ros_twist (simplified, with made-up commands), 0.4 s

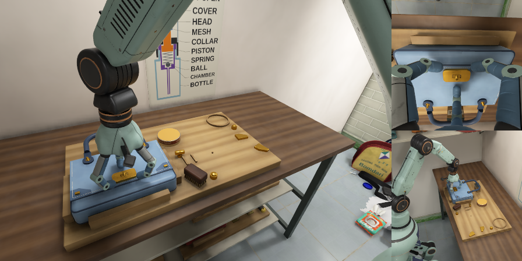R 382 262 100, -1 5 -100, 47 88 3, 62, tips 0 -35 136, 31 18 137, -39 23 147. Base. Camera 12 278 462, 73 -40 -56, -45 -89 4

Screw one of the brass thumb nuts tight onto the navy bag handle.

twist: {linear: {x: -0.001, y: -0.010, z: 0.048}, angular: {x: -0.11, y: -0.04, z: 0.00}}
gripper: {position: 0.061}
thumb: {thumb_x: 0.000, thumb_y: -0.002, thumb_z: 0.003}
index: {index_x: 0.000, index_y: 0.000, index_z: 0.000}
middle: {middle_x: 0.037, middle_y: -0.024, middle_z: -0.019}
cmd_vel: {linear: {x: 0.000, y: 0.000}, angular: {z: 0.000}}
